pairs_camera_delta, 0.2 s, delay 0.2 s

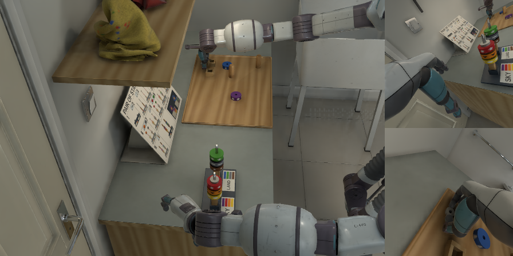R 61 -332 2182, 4 72 69, 2 -69 72, 12, tips 24 34 133, 26 79 135, 9 54 92. L -28 293 1288, -11 58 80, 58 69 -42, 119, tips 22 14 152, 30 -130 154, 6 -130 154. Base. Camera 1225, -4 -74 -67

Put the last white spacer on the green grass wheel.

R: position x=+0 y=+2 z=+1 rotation rx=+0.0 ry=+0.0 rz=-0.1 grip=-12 thumb thumb_x=+1 thumb_y=+4 thumb_z=-1 index index_x=+1 index_y=-5 index_z=-1 middle middle_x=+0 middle_y=-1 middle_z=-7 | L: position x=+0 y=+0 z=+0 middle middle_x=+0 middle_y=+0 middle_z=+0 | base forward=+0 left=+0 turn_left=+0.0
